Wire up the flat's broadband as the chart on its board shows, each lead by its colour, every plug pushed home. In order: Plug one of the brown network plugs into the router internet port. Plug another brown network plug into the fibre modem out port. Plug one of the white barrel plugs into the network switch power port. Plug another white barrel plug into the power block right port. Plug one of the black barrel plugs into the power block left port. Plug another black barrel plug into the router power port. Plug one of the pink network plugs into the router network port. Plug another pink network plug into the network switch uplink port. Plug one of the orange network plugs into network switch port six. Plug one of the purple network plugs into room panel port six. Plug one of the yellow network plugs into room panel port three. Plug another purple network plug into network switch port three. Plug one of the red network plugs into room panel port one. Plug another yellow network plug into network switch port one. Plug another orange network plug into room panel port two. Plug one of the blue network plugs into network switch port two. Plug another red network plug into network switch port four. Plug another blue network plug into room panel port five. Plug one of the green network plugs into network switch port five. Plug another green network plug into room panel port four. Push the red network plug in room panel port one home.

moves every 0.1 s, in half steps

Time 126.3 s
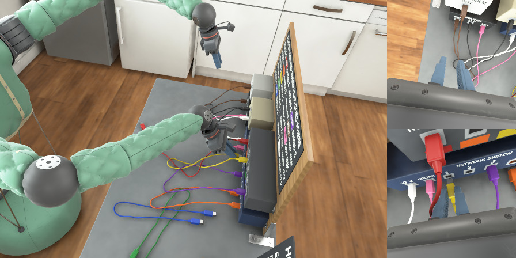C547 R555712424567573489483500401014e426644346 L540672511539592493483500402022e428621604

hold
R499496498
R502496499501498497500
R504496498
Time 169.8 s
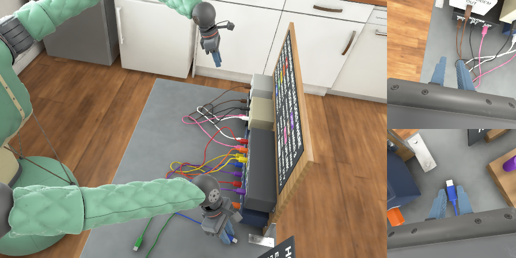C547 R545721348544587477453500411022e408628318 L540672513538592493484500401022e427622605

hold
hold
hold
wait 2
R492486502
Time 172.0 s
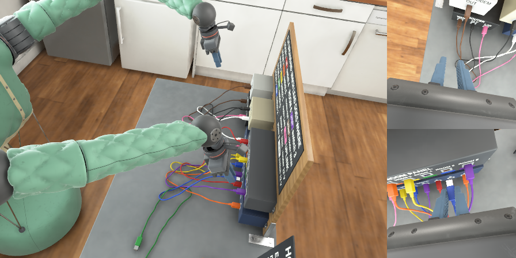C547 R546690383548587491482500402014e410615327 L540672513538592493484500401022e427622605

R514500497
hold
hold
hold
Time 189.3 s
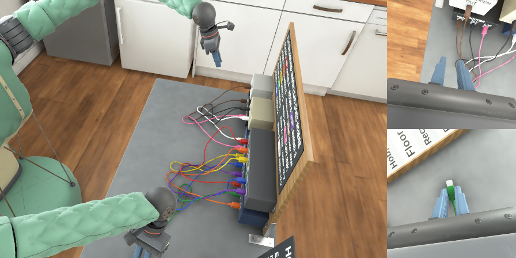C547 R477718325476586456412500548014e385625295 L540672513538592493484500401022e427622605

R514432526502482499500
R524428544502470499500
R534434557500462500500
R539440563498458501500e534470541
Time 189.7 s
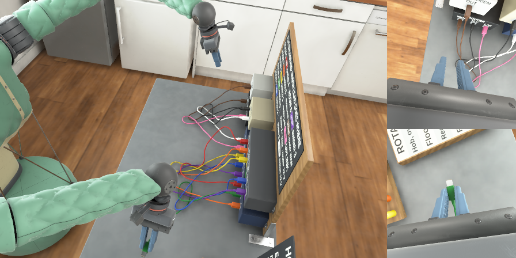C547 R482706333485587453405500531014e386618298 L540672513539592493484500401022e427622605

R543446570500452500500e535472543
R541450571499448498500e530476538
R542452573501444497500e527482533
R543460570500440500500
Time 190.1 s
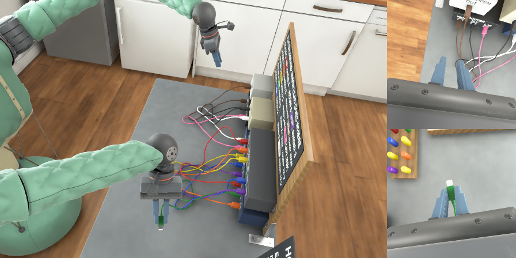C547 R492695349505587450401500490014e390611305 L540672513538592493484500401022e427622605

R545466573500436500500
R546472575500434500500
R548476574502436499500
R550478578502434499500e525502525
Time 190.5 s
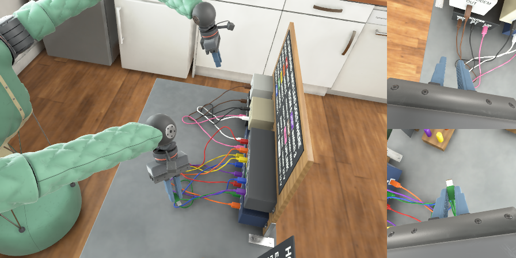C547 R502690365527587458416500446014e393609309 L540672513538592493484500401022e427622605

R550480578502434499500
R550480578499438498500
R555484575500442500500
R560488567502448499500
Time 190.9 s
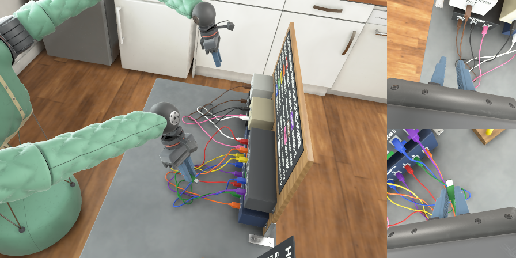C547 R514687381542587473447499416014e397609313 L540672513538592493484500401022e427622605

R568492561502452499500
R572498556501454497500
R576502547501458497500e549532544
R581506535500464500500e551538547
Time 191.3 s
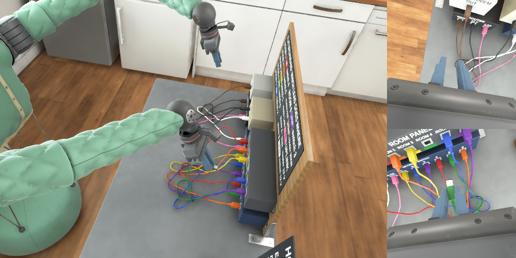C547 R530687393549586488476500403014e404614319 L540672513538592493484500401022e427622605

R589506517500478500500e557546553
R590512501e556548556
R576510493501498497500
R556504490
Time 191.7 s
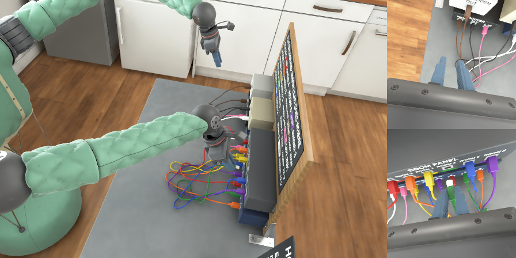C547 R545690394549587492483500401014e413620329 L540672513538592493484500401022e427622605

R525498491
R506496494
hold
hold
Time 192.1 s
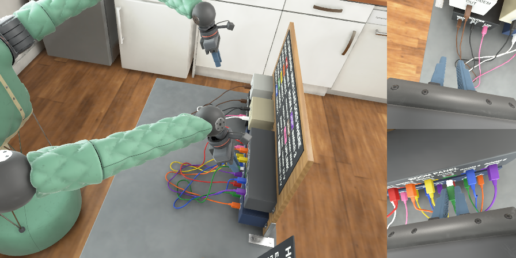C547 R549690393550586492483500401014e415622330 L540672513539592493484500401022e427622605

hold
R497498499
R499498498
R504498498501498502500
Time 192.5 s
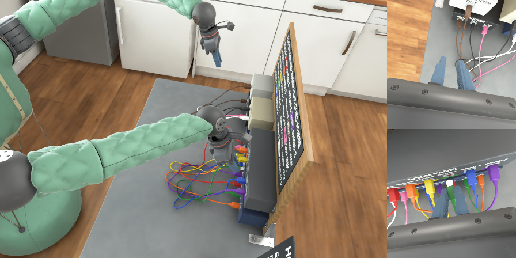C547 R549690393550586491483500401014e415622330 L540672513538592493484500401022e427622605

R507498496
R509498495
R509498495
R508498498
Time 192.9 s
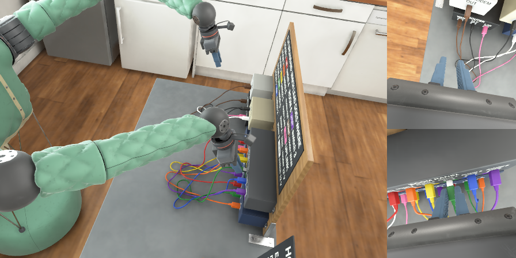C547 R552690392549587492484500401014e416623332 L540672513538592493484500401022e427622605

R508496498
R510496497
R511496496499500498500
R511496496
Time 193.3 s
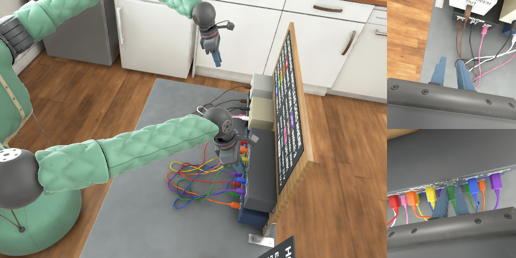C547 R553690392548587492484500401014e417624333 L540672513539592493484500401022e427622605

R513496495
R516496496
R516496496
hold
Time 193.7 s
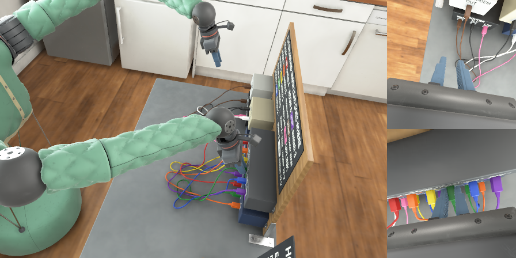C547 R555690392547588492483500401014e418625335 L540672513539592493484500401022e427622604

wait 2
R511496496
R513496495
hold
R516496496
hold
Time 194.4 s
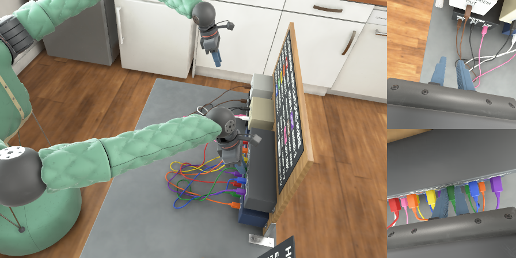C547 R555690392547588492483499401014e419625335 L540672513539592493484500401022e427622604

hold
R505496497
R499496498499500494510
R497496499500500496508
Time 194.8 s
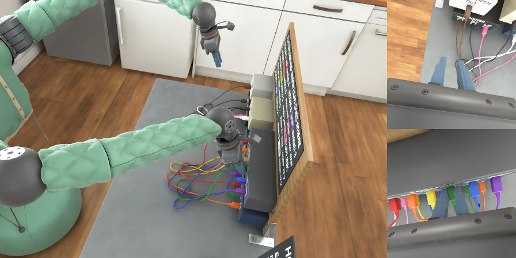C547 R555690392548587491483499401014e418624335 L540672513538592493484500401022e427622604

hold
R497496499
R493490499
R482470501
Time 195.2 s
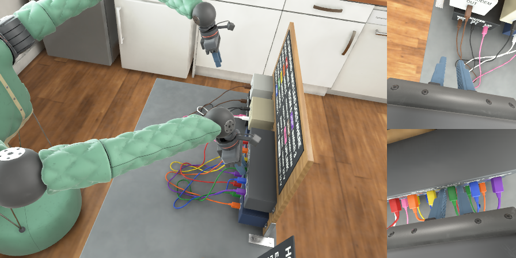C547 R555690392549587491483500401022e418624334 L540672513538592493484500401022e427622605

R467450502
R447434504
R429428505e470462475
R418438504e465462469
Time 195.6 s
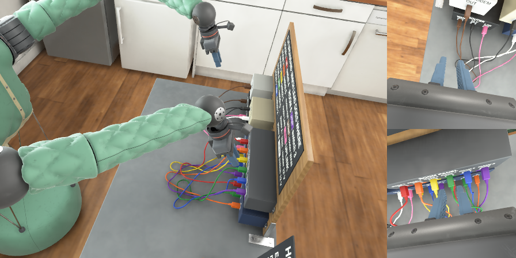C547 R545679393549587491483500401022e412616328 L540672513538592493484500401022e427622605

R408450503e461468462
R403460503e460474460
R402462501e458476461
R402462501e459478463
